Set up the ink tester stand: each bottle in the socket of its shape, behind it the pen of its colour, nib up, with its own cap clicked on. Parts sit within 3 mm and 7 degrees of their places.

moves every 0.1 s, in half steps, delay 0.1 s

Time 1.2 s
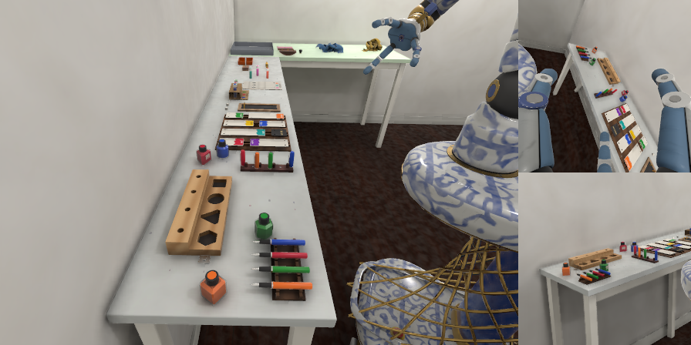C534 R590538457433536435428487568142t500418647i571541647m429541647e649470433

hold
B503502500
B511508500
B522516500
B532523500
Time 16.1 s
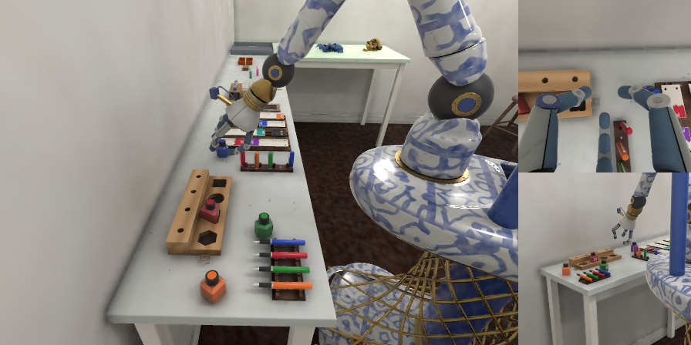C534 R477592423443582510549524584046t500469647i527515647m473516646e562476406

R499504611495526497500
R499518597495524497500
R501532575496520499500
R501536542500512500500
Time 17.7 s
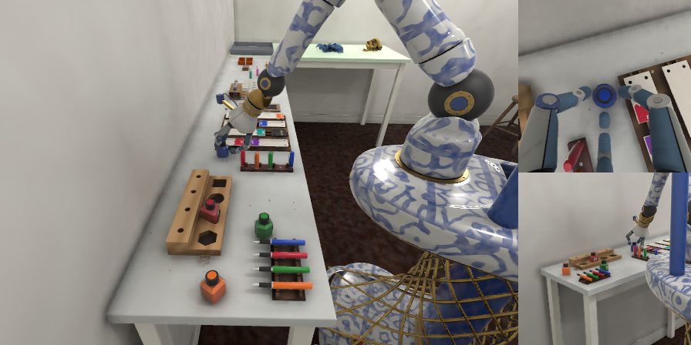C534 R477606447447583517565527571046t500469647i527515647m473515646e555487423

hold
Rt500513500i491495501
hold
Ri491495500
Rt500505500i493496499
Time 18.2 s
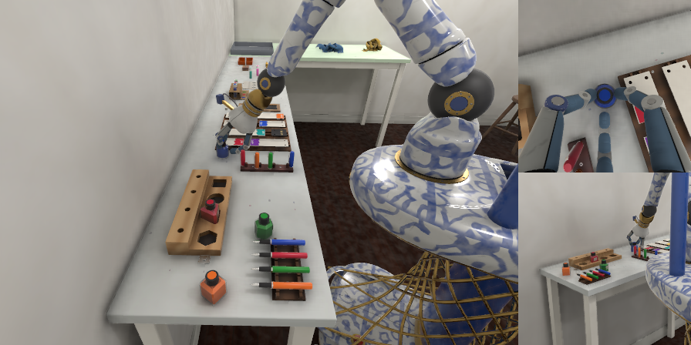C534 R477606447447583517565527571034t500480647i520512648m473515646e555487423

Rt500504499i493496498
Rt500506498i490494496
Rt500507497i488492495
Rt500508497i487490494
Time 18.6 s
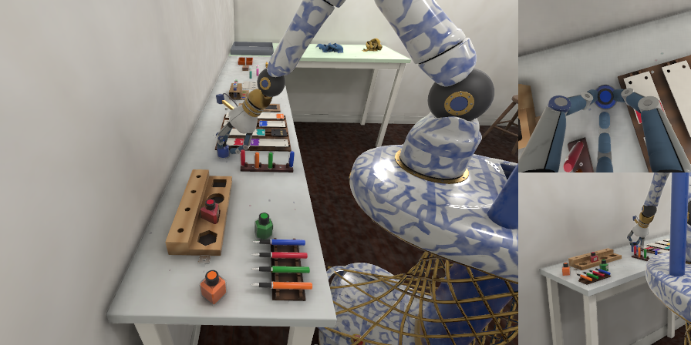C534 R477606447447583517565528571030t500482647i517511648m473515646e555487423

Rt500508496i487488493
Rt500509496i488487492
hold
hold
R500484500
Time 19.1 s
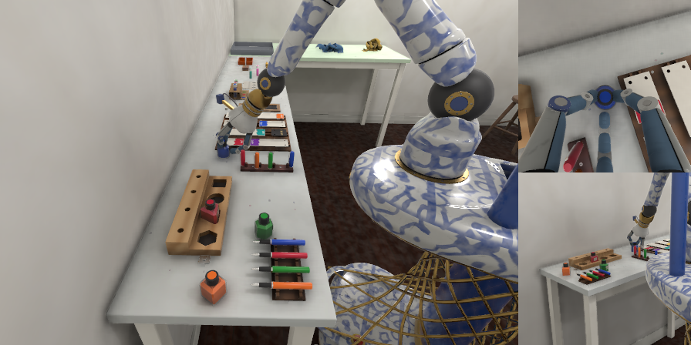C534 R477606447447583517565527571030t500482647i516511647m473515646e555487423

R501464496
R500446475500496500500
R501438449500490500500
R503450422500486500500
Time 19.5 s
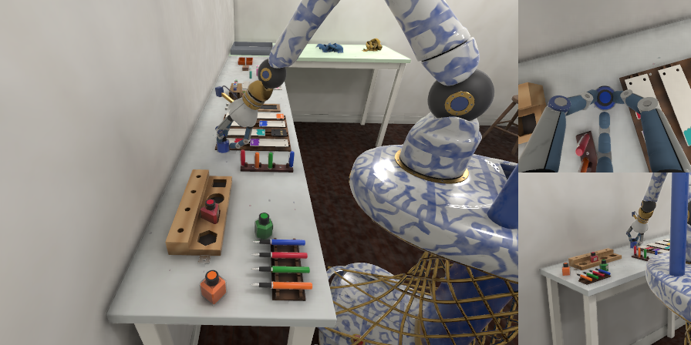C534 R477598443447583516564527572029t500482647i514511647m473515646e558484420

R503470403500484500500
R502486392500482500500
R501492391499482498500
R503494390499482498500
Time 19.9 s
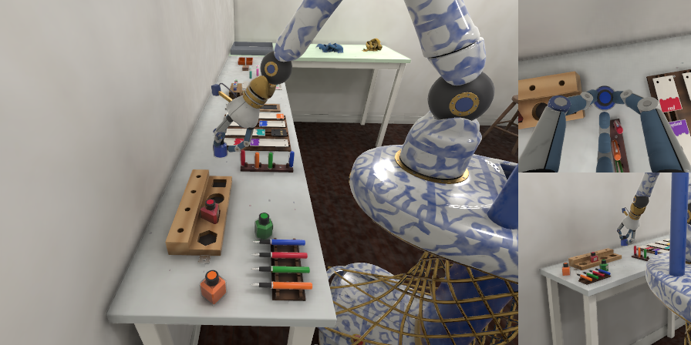C534 R478592423445583509555527579029t500482647i514511646m473515646e562477410

R504494392500482500500
R503496390500482500500
R502502394500482500500
R501516411500484500500e488506456
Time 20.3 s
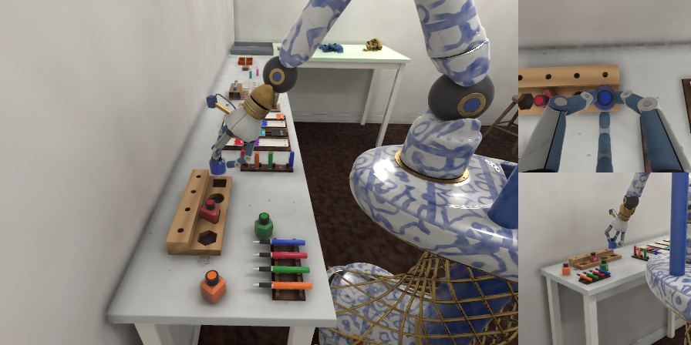C534 R478591400445583503545527585029t500482647i514511646m473515646e562475399

R502528432498488501500
R502534460498492501500
R502530485
R502518499
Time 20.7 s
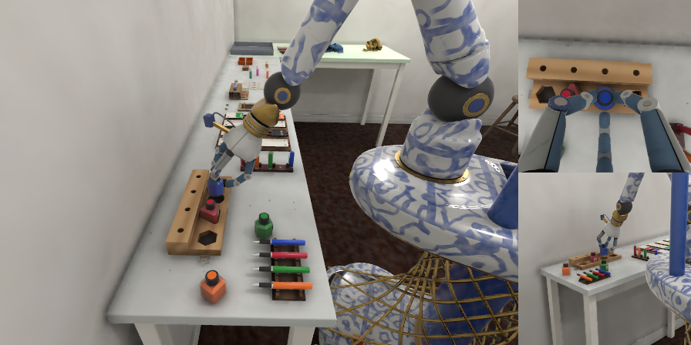C534 R479597388444583498538527588029t500482647i514511646m473515646e559477392

hold
hold
hold
R497504499504500501500
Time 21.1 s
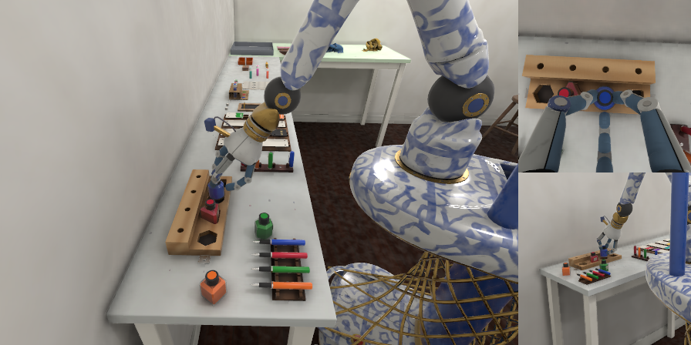C534 R479599388444583498538527588029t500482647i514511646m473515646e557478392

R497510497507500502500
R497512497
R500512500
R501512502
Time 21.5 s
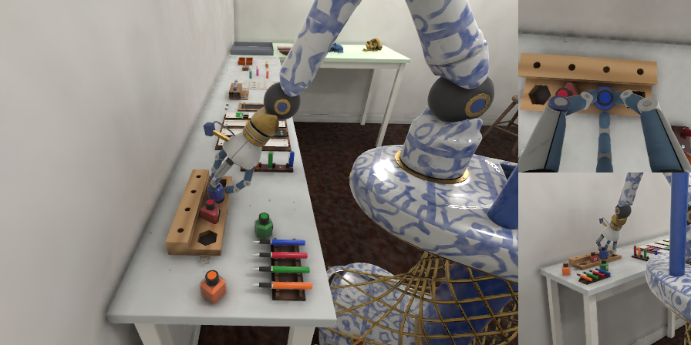C534 R478601388444583500538525589029t500482647i514511646m473515646e556480389

R500514500
R500514500
R500512500
R502508499
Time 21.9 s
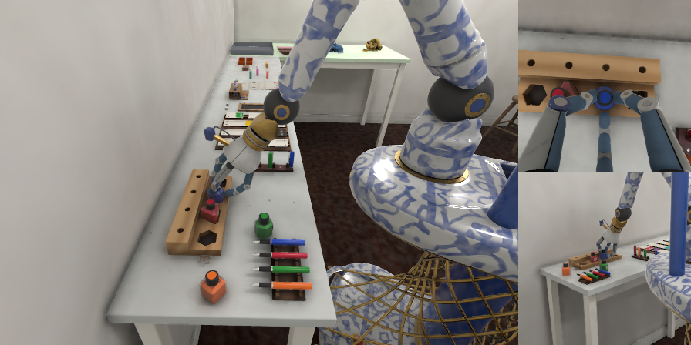C534 R478604388444583501538525589029t500482647i514511646m473515646e554481389

hold
R500502500502500499500
hold
hold
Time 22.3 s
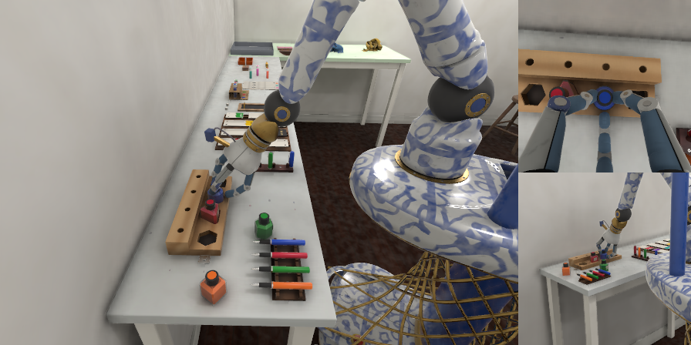C534 R478604388443582501538524589029t500481647i514511646m473515646e553482388

Rt500501500i501498500
R500500500i500499500
R500484500t500499500i501500500
R501466496m499501500
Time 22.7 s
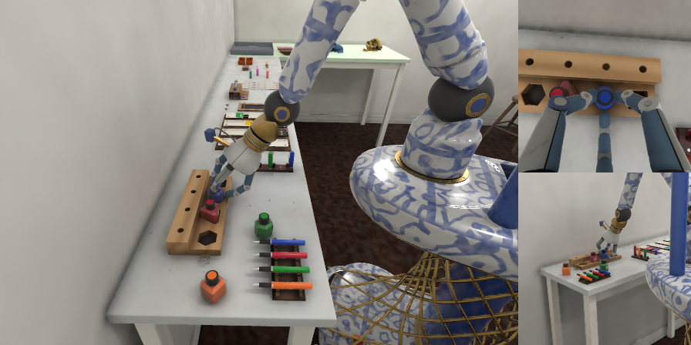C534 R478604388444583501538524589031t500480648i515512647m473515646e553482388

R502448472500490500500t500498499i501500499m498501500
R505444444500480500500t500498499i502501499m497502500
R508458418498474501500t500493500i507503500m494503500
R511476400497470499500t500490500i511504500m494504500
